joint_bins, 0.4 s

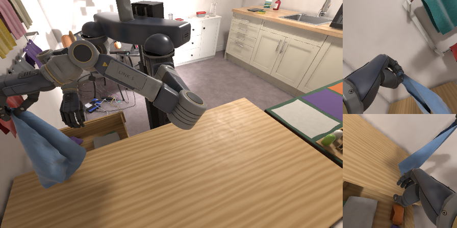R joints 50 78 -93 127 54 -53 34, 390 -32 933, 11 13 -98, 64 75 17, 29, tips 15 25 125, 21 69 125, 4 69 125, -13 70 122, -28 72 109. L joints 49 91 -58 108 60 -58 37, 558 103 1187, 53 -25 -81, -73 35 -59, 0, tips 15 -43 122, 21 -56 124, 4 -58 124, -13 -56 122, -27 -58 109. Torso joints 529. Base. Camera 578 621 1449, -60 -44 -67, -57 82 -3

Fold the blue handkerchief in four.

128 128 128 129 127 127 129 77 128 128 128 128 128 128 128 128 128 128 128 128 128 128 128 128 128 129 129 128 127 129 0 128 128 128 128 128 128 128 128 128 128 128 128 128 128 128 128 125 127 132
